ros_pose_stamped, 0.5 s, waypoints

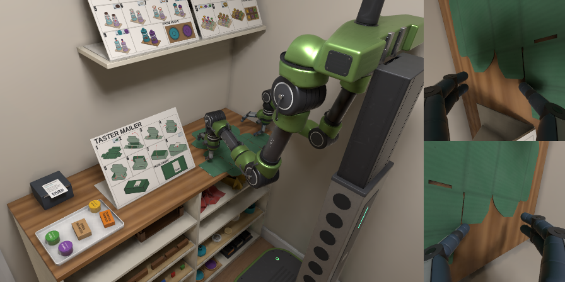R 564 -253 909, 62 17 -77, 74 21 64, 88, tips 0 -52 145, 12 53 146, -12 53 146. L 579 86 909, 60 -22 -76, -71 27 -64, 87, tips 0 52 146, 12 -53 146, -12 -53 146. Base. Camera -333 1032 1845, 56 -61 -56, -71 -70 6
right_pose: {position: {x: 0.5644, y: -0.2534, z: 0.9088}, orientation: {x: 0.568, y: 0.749, z: 0.272, w: 0.207}}
right_gripper: {position: 0.0879}
right_thumb: {thumb_x: 0.0000, thumb_y: -0.0522, thumb_z: 0.1453}
right_index: {index_x: 0.0115, index_y: 0.0529, index_z: 0.1464}
right_middle: {middle_x: -0.0115, middle_y: 0.0529, middle_z: 0.1464}
left_pose: {position: {x: 0.5789, y: 0.0856, z: 0.9089}, orientation: {x: -0.534, y: 0.772, z: -0.280, w: 0.198}}
left_gripper: {position: 0.0874}
left_thumb: {thumb_x: 0.0000, thumb_y: 0.0518, thumb_z: 0.1458}
left_index: {index_x: 0.0115, index_y: -0.0528, index_z: 0.1464}
left_middle: {middle_x: -0.0115, middle_y: -0.0526, middle_z: 0.1465}
base: {forward: 0.0000, left: 0.0000, turn_left: 0.000}

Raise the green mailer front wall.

right_pose: {position: {x: 0.5408, y: -0.2395, z: 0.9068}, orientation: {x: 0.551, y: 0.760, z: 0.279, w: 0.203}}
right_gripper: {position: 0.0962}
right_thumb: {thumb_x: 0.0000, thumb_y: -0.0598, thumb_z: 0.1445}
right_index: {index_x: 0.0115, index_y: 0.0531, index_z: 0.1464}
right_middle: {middle_x: -0.0115, middle_y: 0.0531, middle_z: 0.1464}
left_pose: {position: {x: 0.5399, y: 0.1002, z: 0.9065}, orientation: {x: -0.550, y: 0.762, z: -0.276, w: 0.203}}
left_gripper: {position: 0.0968}
left_thumb: {thumb_x: 0.0000, thumb_y: 0.0604, thumb_z: 0.1449}
left_index: {index_x: 0.0115, index_y: -0.0531, index_z: 0.1464}
left_middle: {middle_x: -0.0115, middle_y: -0.0530, middle_z: 0.1465}
base: {forward: -0.0001, left: -0.0001, turn_left: 0.000}
